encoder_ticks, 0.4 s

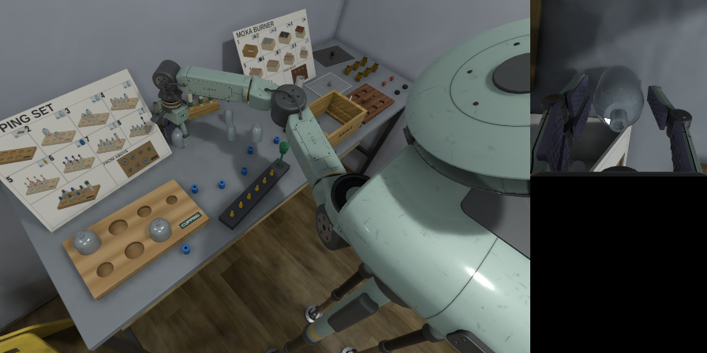R joints 27 101 -95 67 -78 89 -63, 860 71 857, 0 0 -100, -98 -21 0, 62. Torso joints 618. Base. Camera 164 408 1610, 39 -48 -79, -68 -73 11
2355,3193,963,2806,1159,3063,1330,62,618,0,0,2048

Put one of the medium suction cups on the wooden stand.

2356,3193,963,2807,1159,3063,1330,41,618,0,0,2048
